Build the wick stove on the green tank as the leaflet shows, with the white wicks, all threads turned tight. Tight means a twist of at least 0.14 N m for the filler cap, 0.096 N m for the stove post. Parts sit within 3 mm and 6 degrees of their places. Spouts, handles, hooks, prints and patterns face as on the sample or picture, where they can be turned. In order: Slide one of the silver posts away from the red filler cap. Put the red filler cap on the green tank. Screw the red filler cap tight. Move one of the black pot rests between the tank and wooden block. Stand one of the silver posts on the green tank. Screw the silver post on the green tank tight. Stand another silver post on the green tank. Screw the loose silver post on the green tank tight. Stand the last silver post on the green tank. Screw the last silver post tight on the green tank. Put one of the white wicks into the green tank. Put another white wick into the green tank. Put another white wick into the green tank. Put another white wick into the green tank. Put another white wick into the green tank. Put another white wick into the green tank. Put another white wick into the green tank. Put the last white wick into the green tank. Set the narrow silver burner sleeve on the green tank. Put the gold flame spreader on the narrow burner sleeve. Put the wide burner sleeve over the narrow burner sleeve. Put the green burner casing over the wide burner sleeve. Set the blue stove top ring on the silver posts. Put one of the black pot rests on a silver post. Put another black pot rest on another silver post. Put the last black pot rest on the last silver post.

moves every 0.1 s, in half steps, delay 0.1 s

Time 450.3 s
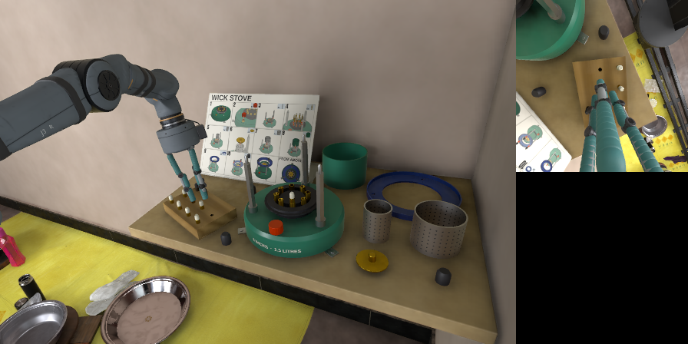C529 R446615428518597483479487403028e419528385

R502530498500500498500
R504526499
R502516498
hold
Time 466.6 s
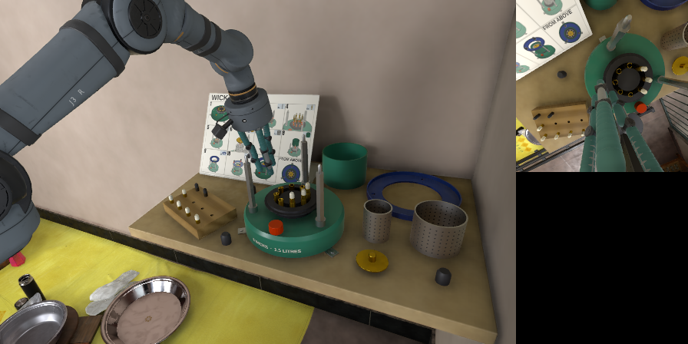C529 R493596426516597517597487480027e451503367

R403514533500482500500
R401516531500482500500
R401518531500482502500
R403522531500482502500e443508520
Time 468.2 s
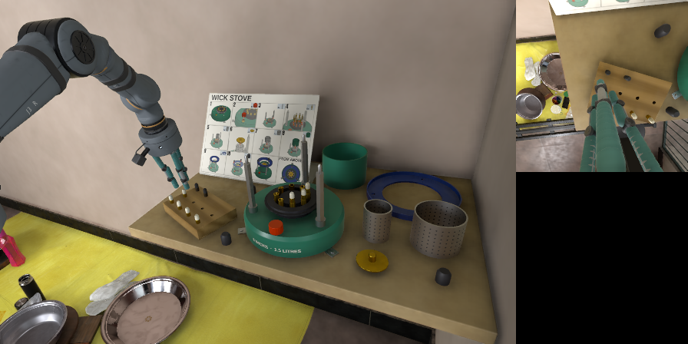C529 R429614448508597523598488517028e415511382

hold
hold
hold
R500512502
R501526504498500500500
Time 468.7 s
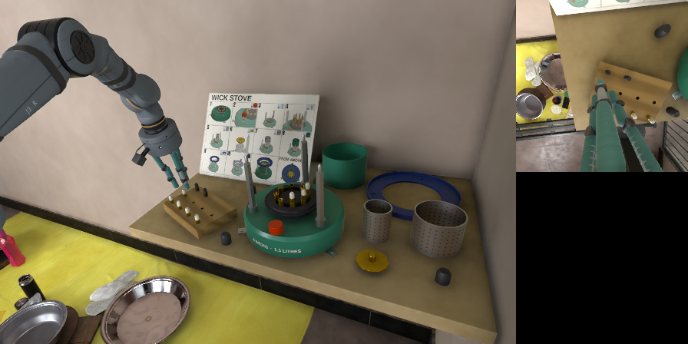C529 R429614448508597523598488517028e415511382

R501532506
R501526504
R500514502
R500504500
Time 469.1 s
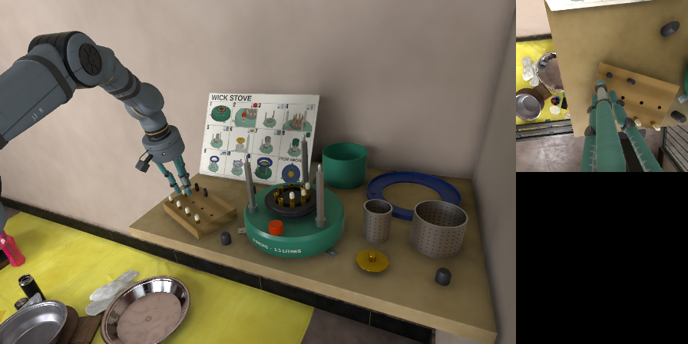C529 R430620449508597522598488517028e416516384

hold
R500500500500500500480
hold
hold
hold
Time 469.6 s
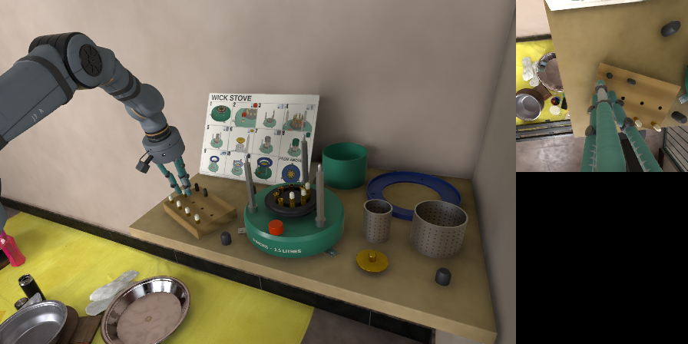C529 R430620449508597522598488517022e416516384

hold
hold
hold
hold
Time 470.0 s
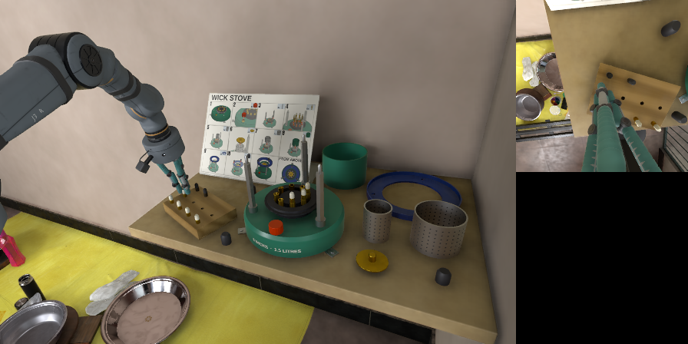C529 R430620449508597522598488517014e416516384

R500498500
R500480500
R500462500
R502456498
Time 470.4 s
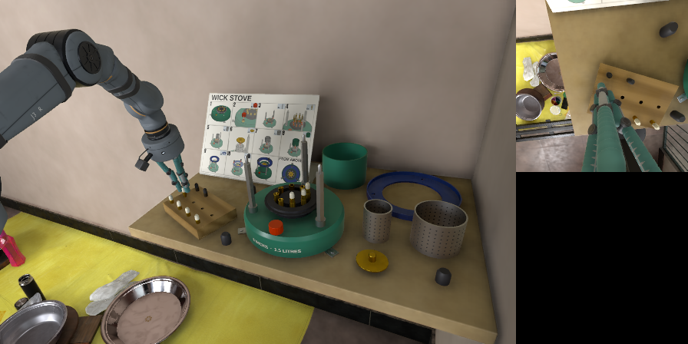C529 R430617449508597522598488517013e415515384

R509460495
R530466486
R554468475
R579466468500500502500
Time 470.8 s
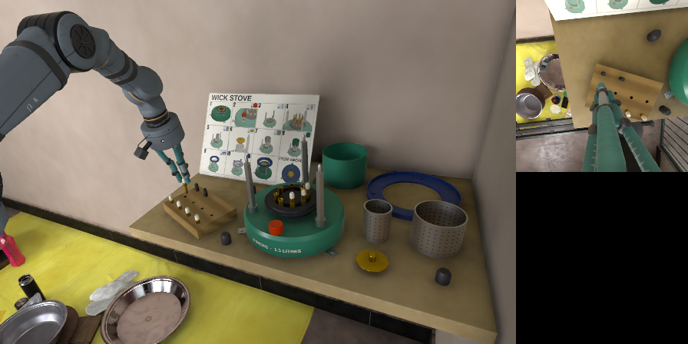C529 R434609447508597522598488518013e417509381

R592466464
R600468463
R599468467
R601470469500500500500
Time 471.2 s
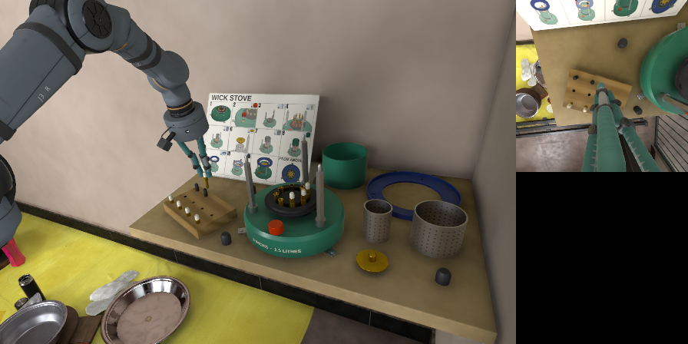C529 R453602439507597522598489518013e429502375

R603470472
R603472474
R604474476
R604480476
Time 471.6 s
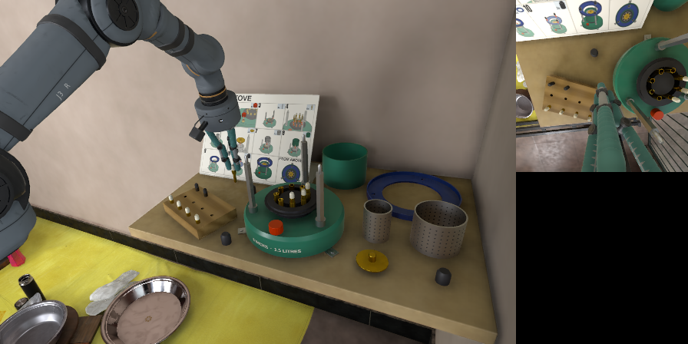C529 R475596433507597522598489518013e443500369

R606482476
R606490476
R606496474500500498500
R603504472
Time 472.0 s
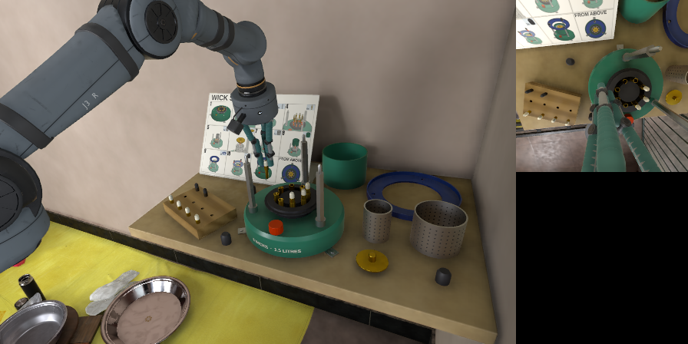C529 R498592427507597522598489518013e458505365

R593510470
R570514473
R547512480
R523506493
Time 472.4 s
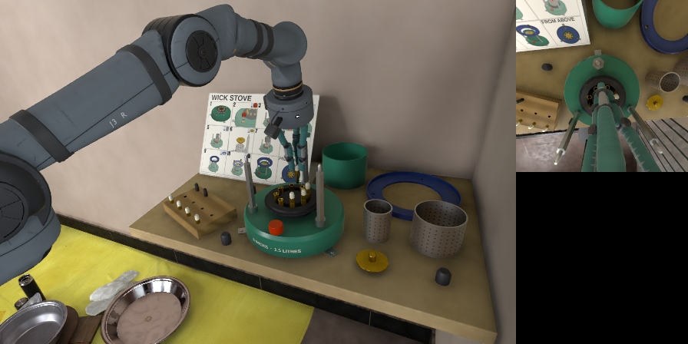C529 R516595421507597522598489518013e471515361

R506502499
hold
hold
hold
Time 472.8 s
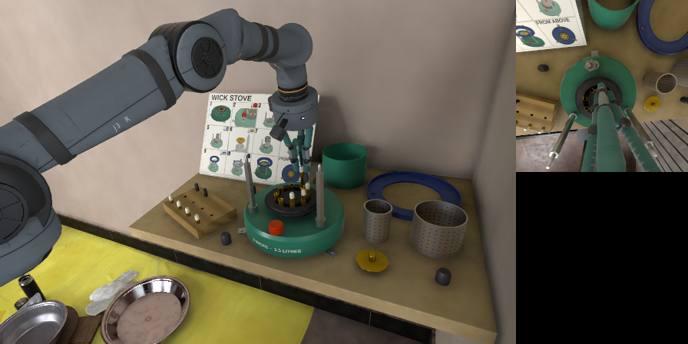C529 R517595420508597522598488518013e473517360

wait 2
R500506500
R500512500498500498500
R500520500
R498522500
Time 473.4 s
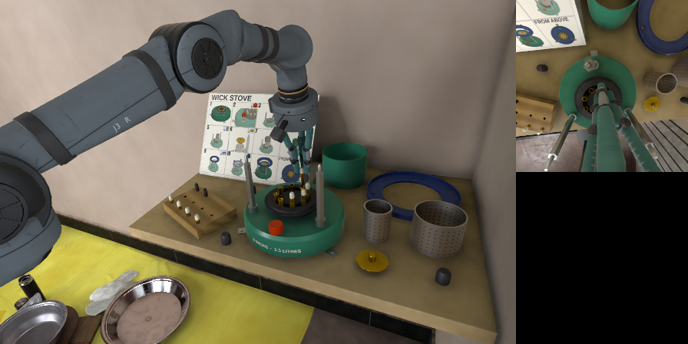C529 R518597420508597521598488518013e472518361

R500524500
R500530500
R500534500
R500530500
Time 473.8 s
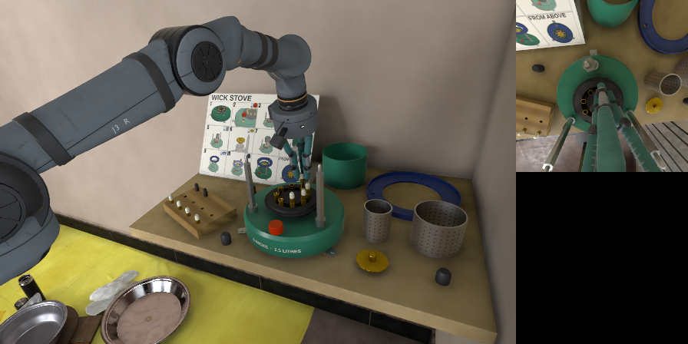C529 R517601420509597522598487518013e473519361

R500520500
hold
hold
R500510500500500500510
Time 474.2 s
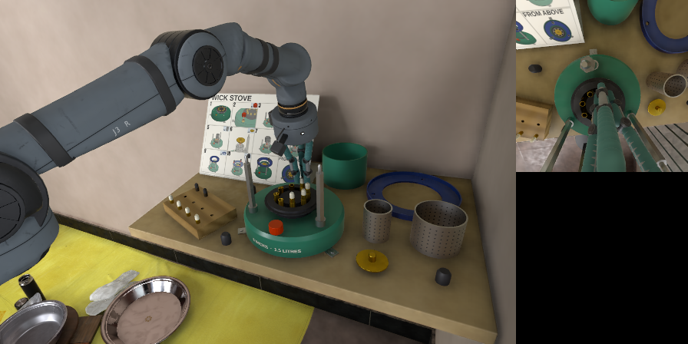C529 R517603420509597522598487518013e473520361

hold
hold
hold
R502488500
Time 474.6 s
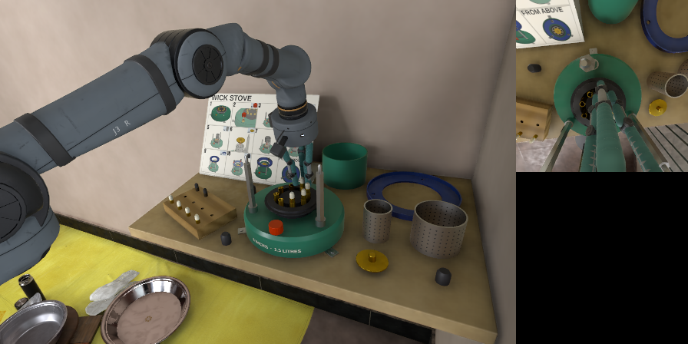C529 R517605420509597522598487518024e473519361

R501470496
R497462495
R494466497
R479476505498500502500
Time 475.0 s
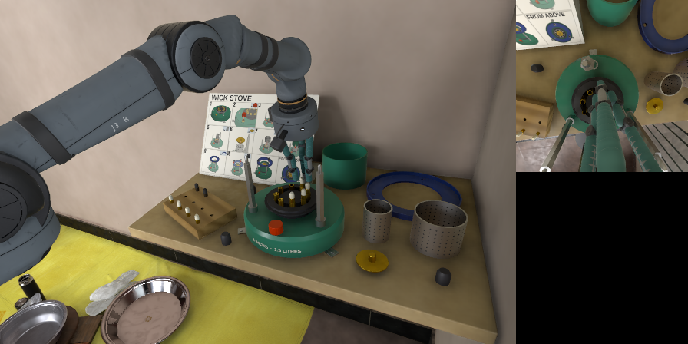C529 R517600420509597522598487518024e472516361

R457484516496500501500
R430492525494500501500
R409498528492498501500
R397502526492498503500
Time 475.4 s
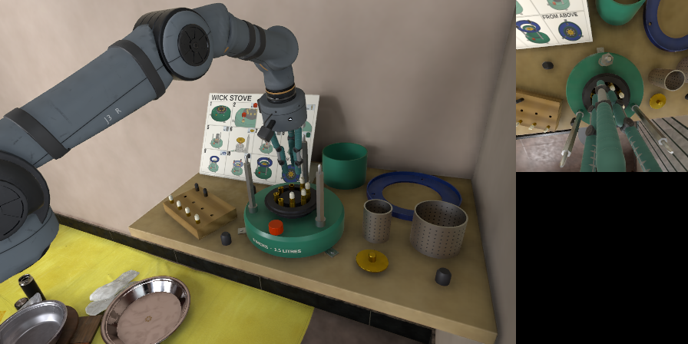C529 R509596423508598520598488518024e467512363

R394506520492500503500
R395510512490500503500
R395514504489498505500
R396518492489498505500e437480518
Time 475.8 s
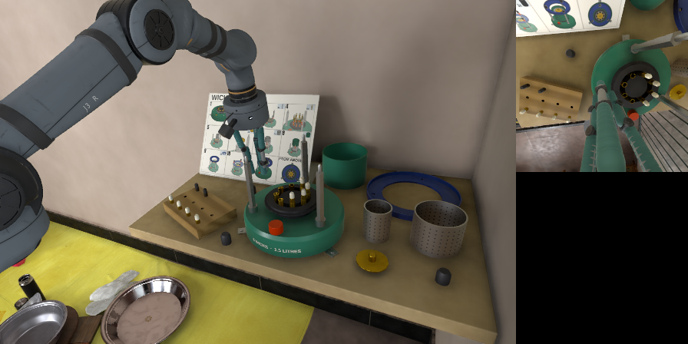C529 R487597427506599513598491519024e453507369

R400524478489498505500
R402532466489498505500
R411538457491498505500
R420546453491498505500
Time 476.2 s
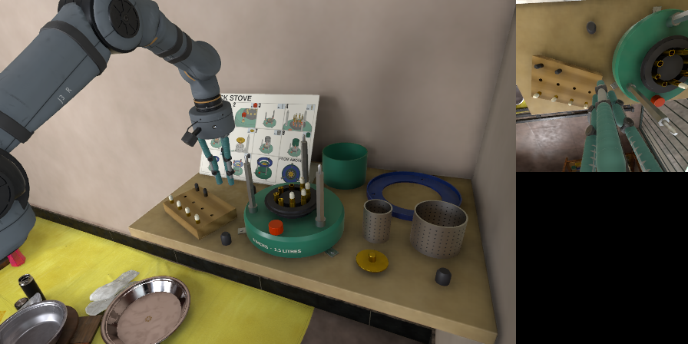C529 R462603423503600506598496521024e438500371

R428550452491500505500
R439546459492500503500
R457536472
R474524484498498502500
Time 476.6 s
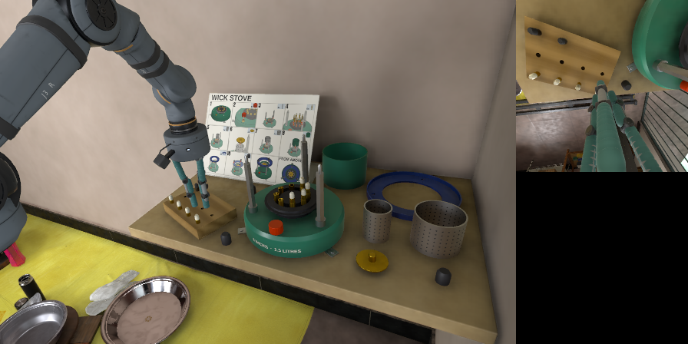C529 R448613413501600500598499522024e432499373

hold
R498502498498500502500
hold
hold
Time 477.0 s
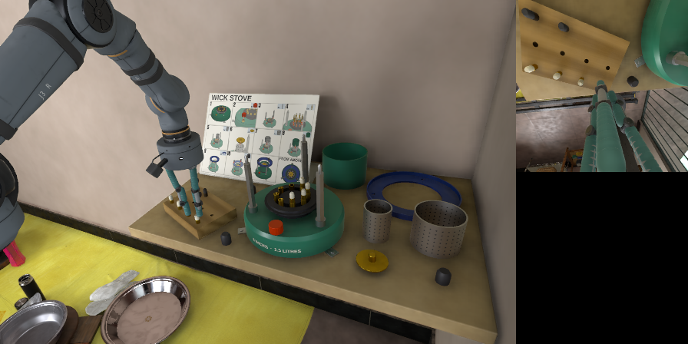C529 R446615412500600499597500523024e431500373

hold
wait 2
R500510500502500500500
R500522500
R500528500
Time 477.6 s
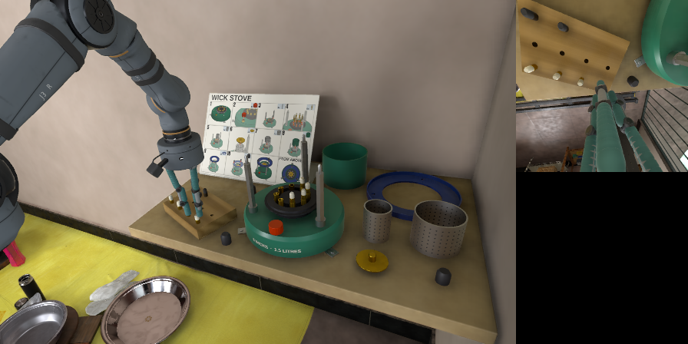C529 R446616412500600500597501523024e432500373

R500524500
R500514500
hold
hold
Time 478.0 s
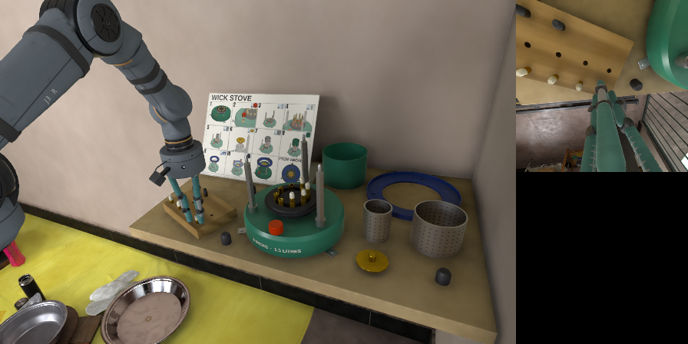C529 R446621412499600500597501523024e432503375

R500500500500498500476
hold
hold
hold
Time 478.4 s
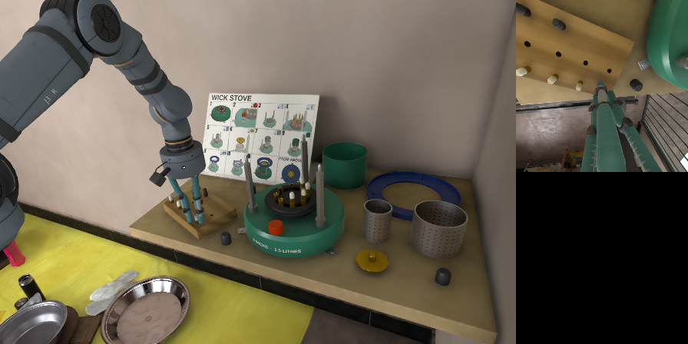C529 R446621412499600500597501523013e432503375

hold
hold
hold
hold
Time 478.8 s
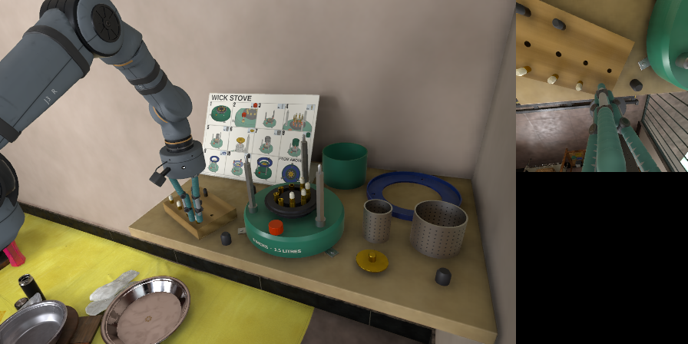C529 R446621412499600500597501523010e432503375

R500496500
R500480500
R500464500
R500458498
